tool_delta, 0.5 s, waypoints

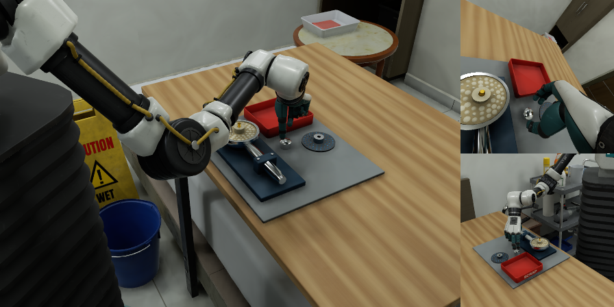R 125 628 950, 0 100 0, 26 0 97, 44, tips 15 17 124, 24 77 126, 7 76 126, -10 41 59, -22 39 54. Base. Camera 696, -1 60 80, 100 2 0

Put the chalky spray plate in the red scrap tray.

R597472451500499513501t500499500i500499500m500501500r500499506l500500504 B500500500
